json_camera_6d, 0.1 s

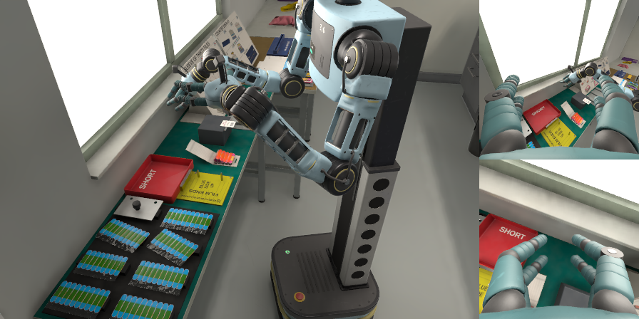R -247 -220 1388, -68 57 45, -11 -69 72, 35, tips 19 -25 131, 19 26 131, -19 27 131, -19 -27 132. L -87 -192 916, -51 -40 76, 85 -40 35, 112, tips 19 66 131, 19 -66 131, -19 -66 131, -19 66 131. Base. Camera 1675, -3 -80 -60
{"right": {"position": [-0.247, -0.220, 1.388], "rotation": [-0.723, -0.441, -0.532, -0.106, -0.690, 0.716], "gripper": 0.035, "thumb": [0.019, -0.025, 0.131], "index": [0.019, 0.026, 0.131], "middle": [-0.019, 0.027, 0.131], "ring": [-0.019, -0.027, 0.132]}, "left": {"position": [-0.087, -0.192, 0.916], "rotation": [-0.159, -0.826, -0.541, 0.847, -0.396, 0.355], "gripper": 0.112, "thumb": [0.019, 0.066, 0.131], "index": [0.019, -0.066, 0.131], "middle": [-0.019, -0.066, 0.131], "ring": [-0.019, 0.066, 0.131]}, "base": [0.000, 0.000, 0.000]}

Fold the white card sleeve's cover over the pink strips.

{"right": {"position": [-0.237, -0.199, 1.392], "rotation": [-0.752, -0.268, -0.603, -0.292, -0.684, 0.669], "gripper": 0.025, "thumb": [0.019, -0.019, 0.130], "index": [0.019, 0.019, 0.130], "middle": [-0.019, 0.020, 0.130], "ring": [-0.019, -0.020, 0.131]}, "left": {"position": [-0.087, -0.192, 0.916], "rotation": [-0.157, -0.826, -0.541, 0.847, -0.395, 0.356], "gripper": 0.112, "thumb": [0.019, 0.066, 0.131], "index": [0.019, -0.066, 0.131], "middle": [-0.019, -0.066, 0.131], "ring": [-0.019, 0.066, 0.131]}, "base": [0.000, 0.000, 0.000]}
